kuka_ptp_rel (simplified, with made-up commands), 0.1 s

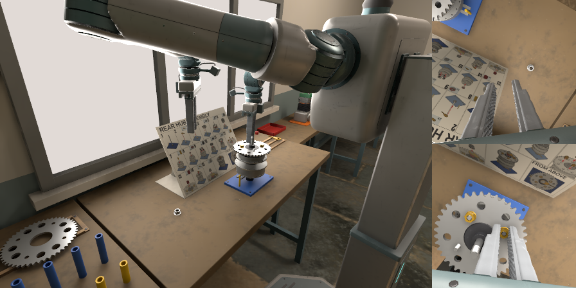R joints 92 11 -107 119 -97 74 -97, 425 29 186, 0 1 -100, 44 -90 0, 13. L joints 120 62 -123 133 96 -76 -69, 440 316 297, 0 0 -100, -70 72 0, 27. Torso joints 871. Base. Camera -228 752 579, 71 -58 -40, -63 -78 1

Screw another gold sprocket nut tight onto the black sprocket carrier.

R: PTP_REL {A1 -0.50, A2 0.07, A3 0.48, A4 0.02, A5 -0.29, A6 0.70, A7 12.12}
R: GRIP(0.0)
L: PTP_REL {A1 -0.03, A2 0.01, A3 -0.01, A4 0.03, A5 -0.05, A6 0.02, A7 0.03}
